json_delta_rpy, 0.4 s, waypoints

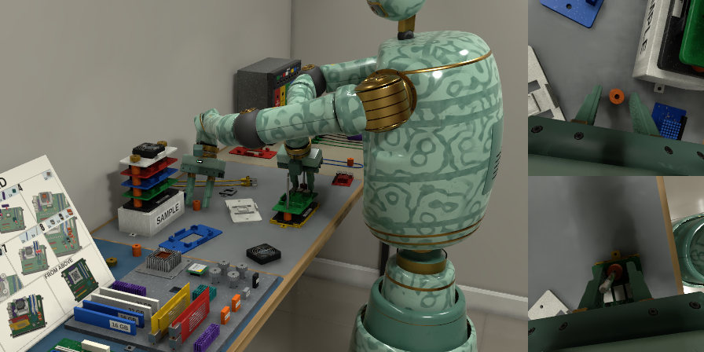R 330 -22 61, 0 -38 -93, -100 0 0, 32. L 584 107 22, 0 40 -92, 100 -1 0, 41. Base. Camera -210 1570 698, 36 -87 -34, -92 -38 1

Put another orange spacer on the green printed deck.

{"right": {"position": {"x": 0.0, "y": 0.0, "z": 0.3}}, "left": {"position": {"x": -0.3, "y": 0.7, "z": -0.2}, "grip": 0.13}, "base": {"forward": 0.0, "left": 0.2, "turn_left": 0.0}}
